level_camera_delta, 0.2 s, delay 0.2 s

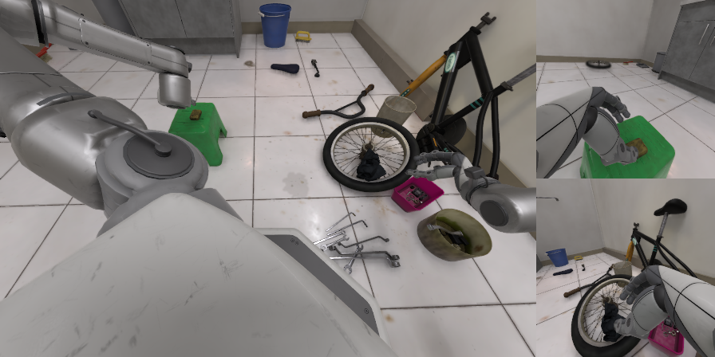R 450 427 340, -41 71 58, 71 -15 68, 37, tips 14 24 135, 25 77 136, 7 77 135, -11 43 72. L -325 399 643, 13 73 67, 96 6 -26, 55, tips 13 -15 134, 26 -86 135, 7 -87 135, -11 -44 71. Camera 699, 0 82 57, 100 0 0

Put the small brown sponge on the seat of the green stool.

R500500500500500500499t500500500m500501500r500500500 L503464458500500500500t500500500i500500500m500499500r500500499
